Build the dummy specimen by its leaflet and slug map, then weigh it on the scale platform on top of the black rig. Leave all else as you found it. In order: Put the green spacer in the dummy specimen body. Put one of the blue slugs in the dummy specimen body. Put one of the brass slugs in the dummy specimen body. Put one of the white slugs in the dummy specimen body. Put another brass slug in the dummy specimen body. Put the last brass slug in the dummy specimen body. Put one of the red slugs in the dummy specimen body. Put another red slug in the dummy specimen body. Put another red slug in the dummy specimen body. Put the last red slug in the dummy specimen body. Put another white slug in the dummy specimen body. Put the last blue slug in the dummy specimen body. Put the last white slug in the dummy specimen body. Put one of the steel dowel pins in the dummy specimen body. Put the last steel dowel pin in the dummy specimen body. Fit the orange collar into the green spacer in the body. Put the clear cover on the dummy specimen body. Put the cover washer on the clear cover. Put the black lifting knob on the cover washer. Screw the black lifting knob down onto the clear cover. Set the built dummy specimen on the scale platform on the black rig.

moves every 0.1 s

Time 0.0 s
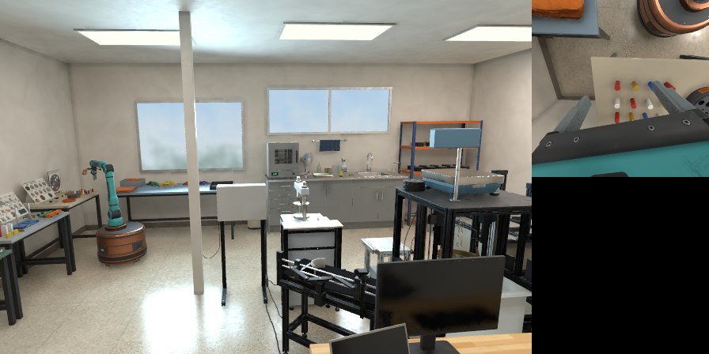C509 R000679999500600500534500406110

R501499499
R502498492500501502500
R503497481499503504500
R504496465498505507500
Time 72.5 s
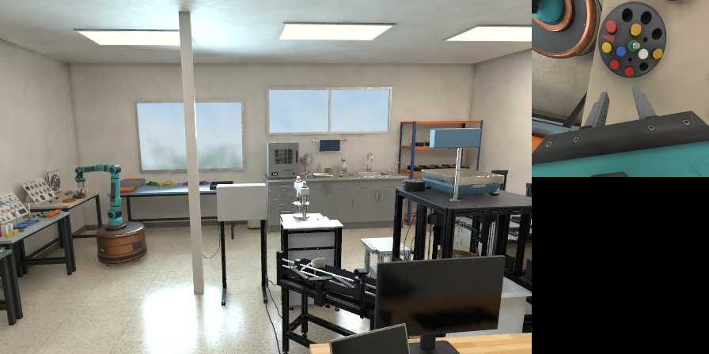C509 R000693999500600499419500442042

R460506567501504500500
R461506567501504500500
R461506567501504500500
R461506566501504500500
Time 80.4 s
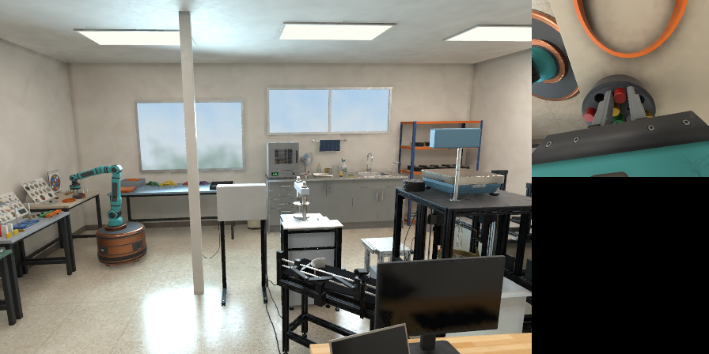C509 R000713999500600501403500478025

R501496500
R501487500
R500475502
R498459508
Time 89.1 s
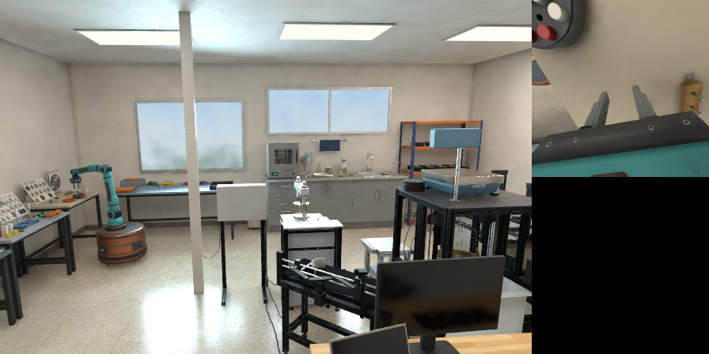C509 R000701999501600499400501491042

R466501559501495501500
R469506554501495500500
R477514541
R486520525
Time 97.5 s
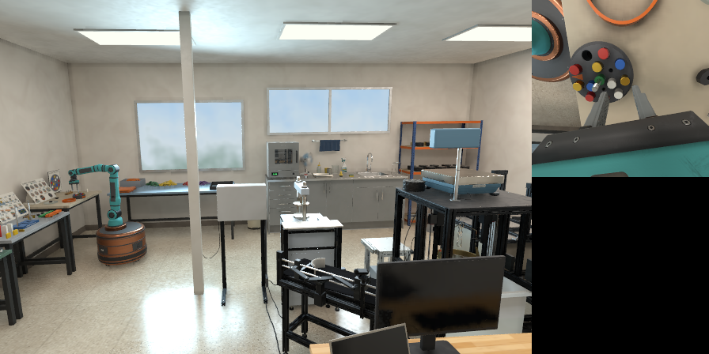C509 R000697999500600500408500460042

R487497576501487500500
R487502577501486500500
R487503578501486500500
R487503578501486500500
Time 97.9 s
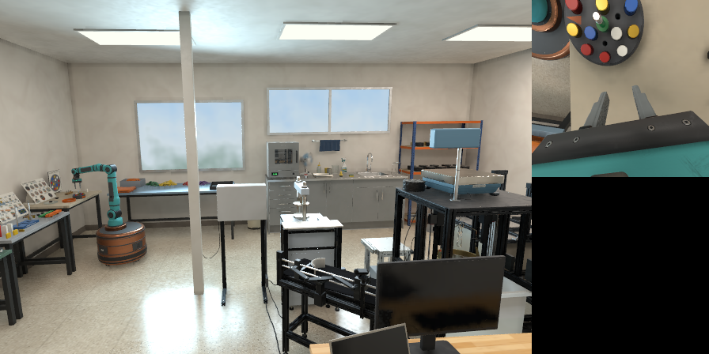C509 R000697999500600500415500447042

R487503578501486500500
R487503577501486500500
R487503577501486500500
R487503577501486501500
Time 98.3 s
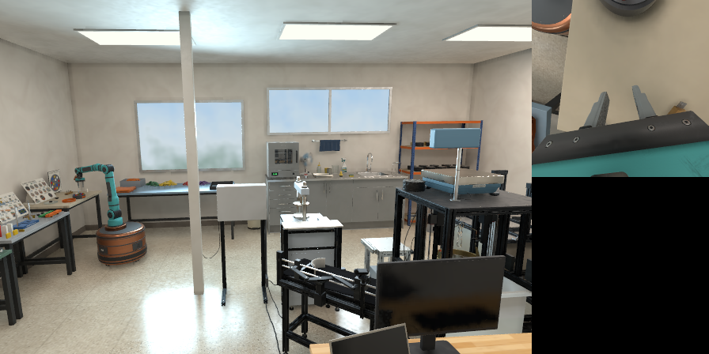C509 R000698999501600500424500435042

R487503577501486501500
R487503577501486501500
R487504577501486500500
R488506576501486500500
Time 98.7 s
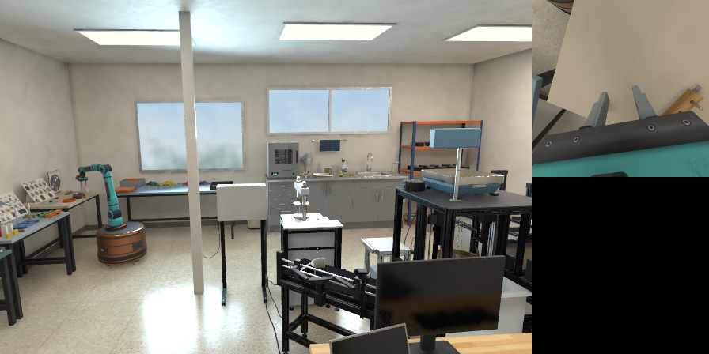C509 R000699999500600500434500425042

R488510572501487500500
R491518555501490500500
R495523536
R498520517500497500500
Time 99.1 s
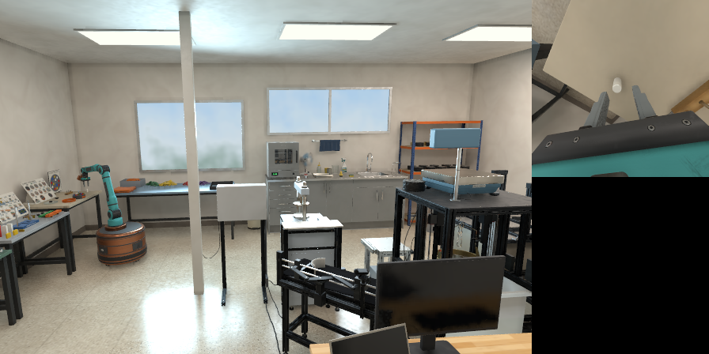C509 R000704999500600500445500417042

hold
hold
hold
hold
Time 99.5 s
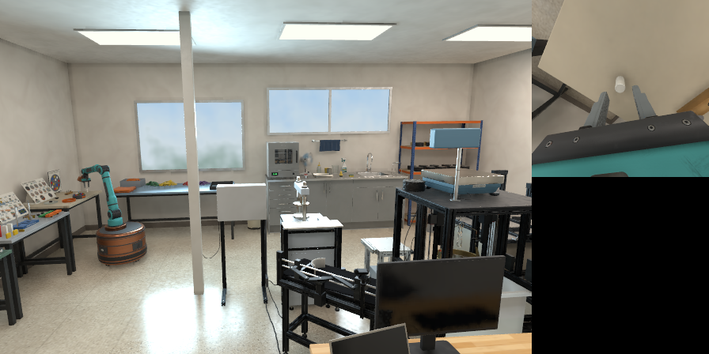C509 R000707999500600500446500416042

R501507499
R501515499
R502521499
R502522499
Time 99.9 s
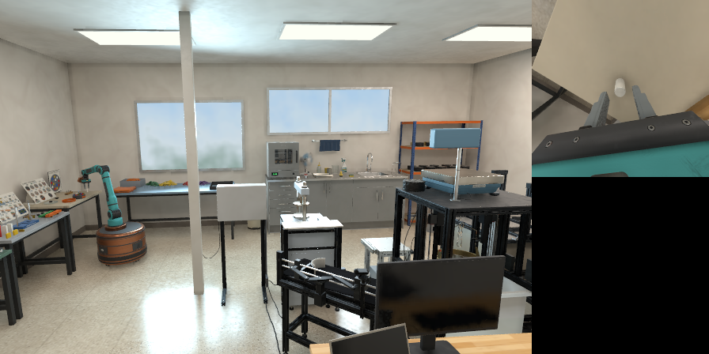C509 R000711999500600500446500416042

R502515500
R501508500
hold
R501500499501500500472
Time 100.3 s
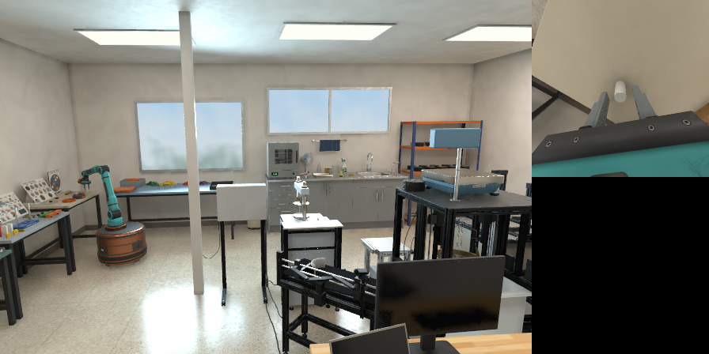C509 R000715999500600500446500416040

hold
hold
hold
R501496500
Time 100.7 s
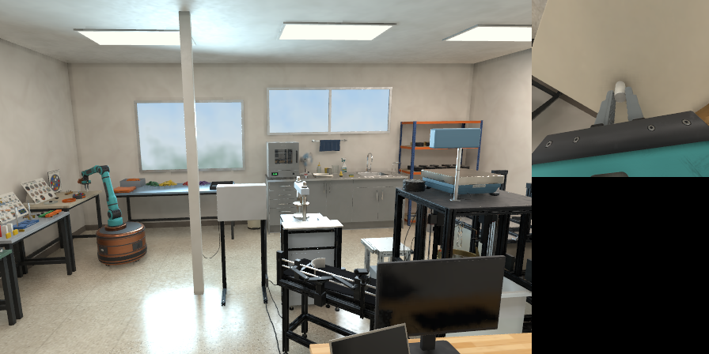C509 R000715999500600501446501416019

R502487498500500500494
R503476494500499500500
R508466480500497500500
R513462465500494500500
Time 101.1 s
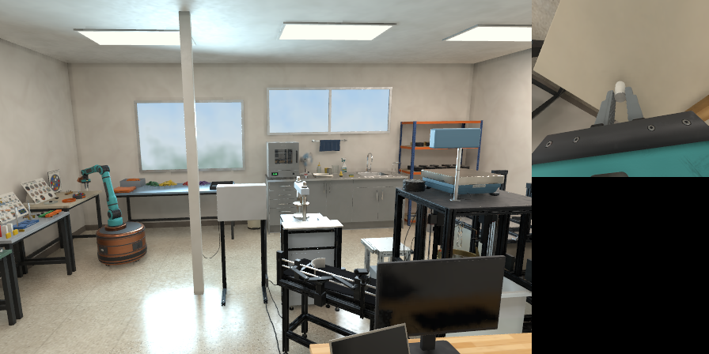C509 R000709999500600500447501415019

R519465449500491500500
R522472439500489500500
R524479434499488500500
R524481432499488500500
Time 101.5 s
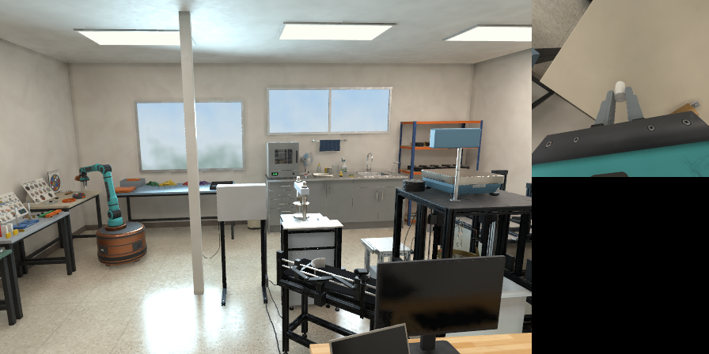C509 R000700999500600501457501410019

R525482432499488500500
R525482431499488500500
R525483431499488500500
R525483432499488500500
